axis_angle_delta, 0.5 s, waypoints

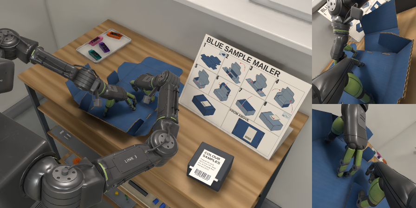R 619 -45 15, 15 19 -97, 10 97 21, 30, tips 15 16 107, 16 78 108, 6 44 74, -10 40 66, -21 39 60. L 500 -16 14, 2 0 -100, -80 60 -2, 96, tips 15 13 123, 24 -104 125, 6 -111 124, -10 -40 66, -21 -39 59. Base. Camera -162 -612 999, 57 37 -73, 54 -84 0

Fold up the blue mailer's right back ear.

right position: 0.0 0.0 0.0; rotation: -0.93 -0.36 0.11 0.1; gripper: 3.0; thumb: 0.1 -0.1 0.0; index: -0.1 0.0 0.0; middle: 0.0 -0.1 0.1; ring: 0.0 0.0 -0.1; little: 0.0 0.0 0.0
left position: -0.1 0.1 -0.8; rotation: 0.39 0.89 -0.23 0.8; gripper: 9.1; thumb: 0.0 -0.1 0.1; index: 0.0 -0.2 -0.1; middle: 0.1 1.0 0.3; ring: 0.0 0.0 0.0; little: 0.0 0.0 -0.1
base: 0.0 0.0 0.0
